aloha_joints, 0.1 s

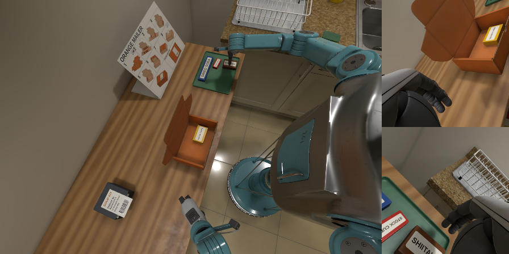R joints 38 56 -36 91 26 -104 102, 453 -512 978, 0 0 -100, 5 -100 0, 66, tips 15 6 124, 21 87 126, 4 87 125. L joints 53 80 -59 128 66 -52 22, 404 285 1052, 0 0 -100, -87 50 0, 40, tips 15 -19 124, 21 -74 126, 4 -74 125. Torso joints 406. Base. Camera 378 244 1762, 18 -34 -92, -94 -32 -7
[0.916, 1.395, -1.023, 2.239, 1.156, -0.903, 0.376, 0.42, 0.015, -0.019, 0.124, 0.021, -0.074, 0.126, 0.004, -0.074, 0.125, 0.659, 0.976, -0.623, 1.593, 0.461, -1.812, 1.775, 0.69, 0.015, 0.006, 0.124, 0.021, 0.087, 0.126, 0.004, 0.087, 0.125, 0.406, 0.000, 0.000, 0.000]

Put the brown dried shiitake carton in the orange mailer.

[0.916, 1.395, -1.023, 2.238, 1.157, -0.903, 0.376, 0.41, 0.015, -0.020, 0.125, 0.021, -0.075, 0.126, 0.004, -0.074, 0.125, 0.648, 0.984, -0.621, 1.586, 0.458, -1.791, 1.772, 0.69, 0.015, 0.006, 0.124, 0.021, 0.088, 0.126, 0.004, 0.087, 0.125, 0.406, 0.000, 0.000, 0.000]
